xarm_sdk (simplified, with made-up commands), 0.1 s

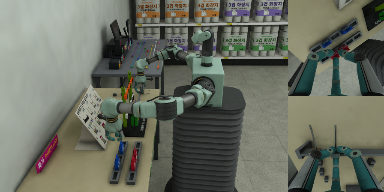R 510 -485 69, 0 0 -100, 45 90 0, 13, tips 0 -9 147, 9 5 147, -22 12 147. L 489 391 212, 2 -31 -95, 6 -95 31, 16, tips 0 16 147, 14 -8 147, -14 -8 147. Base. Camera 118 1583 1052, 16 -89 -44, -99 -16 -3
right.set_servo_cartesian([510.0, -484.6, 69.1, 179.9, 0.0, 153.5])
right.set_gripper_position(81)
right.move_thumb(0.0, -9.0, 147.3)
right.move_index(9.0, 5.3, 147.3)
right.move_middle(-21.7, 12.2, 146.8)
left.set_servo_cartesian([489.1, 391.3, 212.2, 161.7, 0.0, 3.4])
left.set_gripper_position(93)
left.move_thumb(0.0, 15.9, 146.8)
left.move_index(13.7, -7.8, 146.9)
left.move_middle(-13.5, -8.0, 146.7)
base.move(0.0, 0.0, 0.0)

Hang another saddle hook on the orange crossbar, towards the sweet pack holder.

right.set_servo_cartesian([510.0, -484.5, 69.1, 179.9, 0.0, 153.5])
right.set_gripper_position(43)
right.move_thumb(0.0, -6.1, 144.7)
right.move_index(2.0, 1.8, 144.9)
right.move_middle(-17.5, 10.0, 145.2)
left.set_servo_cartesian([489.1, 391.4, 212.1, 161.6, 0.0, 3.4])
left.set_gripper_position(92)
left.move_thumb(0.0, 15.9, 147.0)
left.move_index(13.9, -8.1, 146.1)
left.move_middle(-13.7, -8.1, 146.8)
base.move(0.0, 0.1, 0.0)
